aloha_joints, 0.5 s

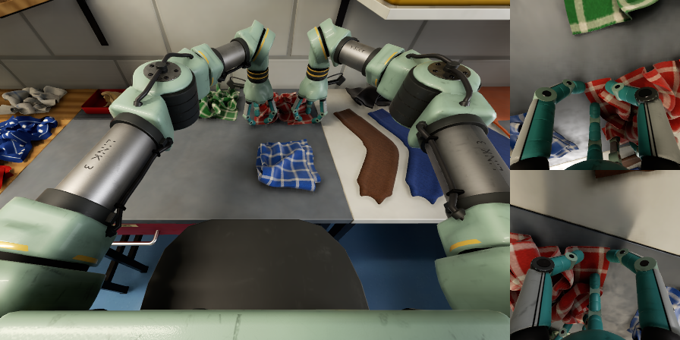R joints 95 18 -96 51 -123 106 14, 669 -188 796, 8 -6 -99, -96 25 -10, 39, tips 0 -28 147, 24 14 147, -24 13 146. L joints 95 -6 -98 33 -113 102 19, 656 -14 796, 9 -3 -100, 98 20 8, 36, tips 0 26 147, 22 -12 146, -23 -13 146. Torso joints 178. Base. Head 0 52. Camera 100 -1 1207, 62 0 -78, 0 -100 0
[1.659, -0.111, -1.712, 0.582, -1.979, 1.773, 0.333, 0.25, 0.000, 0.026, 0.147, 0.022, -0.012, 0.146, -0.023, -0.013, 0.146, 1.657, 0.310, -1.667, 0.885, -2.143, 1.848, 0.240, 0.28, 0.000, -0.028, 0.147, 0.024, 0.014, 0.147, -0.024, 0.013, 0.146, 0.178, 0.000, 0.000, 0.000, -0.001, 0.899]

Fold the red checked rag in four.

[1.650, -0.106, -1.709, 0.590, -1.980, 1.759, 0.343, 0.00, 0.000, 0.007, 0.139, 0.002, -0.001, 0.136, -0.002, 0.000, 0.136, 1.652, 0.310, -1.671, 0.889, -2.148, 1.845, 0.247, 0.21, 0.000, -0.022, 0.145, 0.018, 0.011, 0.145, -0.019, 0.012, 0.145, 0.178, 0.000, 0.000, 0.000, -0.001, 0.898]
